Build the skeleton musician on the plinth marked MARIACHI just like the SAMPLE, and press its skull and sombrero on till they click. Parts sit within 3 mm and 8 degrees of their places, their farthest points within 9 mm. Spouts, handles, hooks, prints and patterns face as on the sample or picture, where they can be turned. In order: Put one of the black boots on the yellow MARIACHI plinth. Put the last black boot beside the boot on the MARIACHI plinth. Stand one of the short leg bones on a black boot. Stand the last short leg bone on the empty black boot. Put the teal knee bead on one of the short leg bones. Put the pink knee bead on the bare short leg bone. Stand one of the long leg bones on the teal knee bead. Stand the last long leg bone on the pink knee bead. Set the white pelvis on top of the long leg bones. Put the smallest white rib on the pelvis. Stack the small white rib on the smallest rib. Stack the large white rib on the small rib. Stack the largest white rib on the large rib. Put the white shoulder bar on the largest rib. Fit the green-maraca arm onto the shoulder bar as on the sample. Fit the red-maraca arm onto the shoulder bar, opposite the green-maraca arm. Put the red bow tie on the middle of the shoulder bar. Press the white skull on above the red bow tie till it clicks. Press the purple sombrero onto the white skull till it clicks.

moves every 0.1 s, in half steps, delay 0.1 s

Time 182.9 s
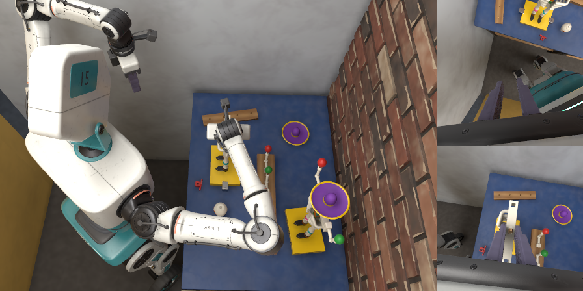C564 R512798410501589546600500498019e532736307 L438758431500600499539500408030e373708465

hold
R500500500500500500512
hold
hold
hold
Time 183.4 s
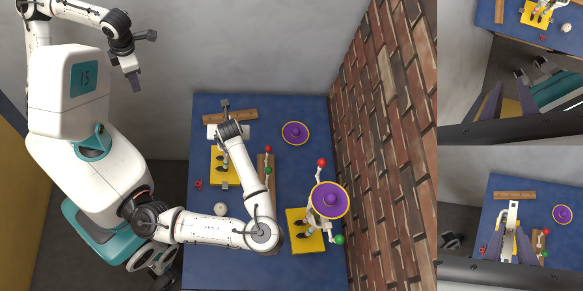C564 R512798410501589546600500498031e532736307 L438758431500600499539500408030e373708465

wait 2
R500488500
R500472500e494484496
R500450500
R500434498
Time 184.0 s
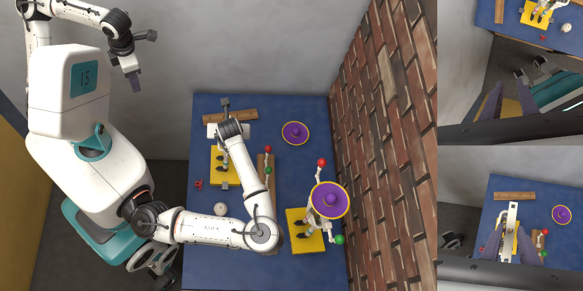C564 R513796410501589546600500498031e531735307 L438758431500600499539500408030e373708465

R506432494498500500500
R515442487496500500500
R532470474492502500500
R548500461488502501500
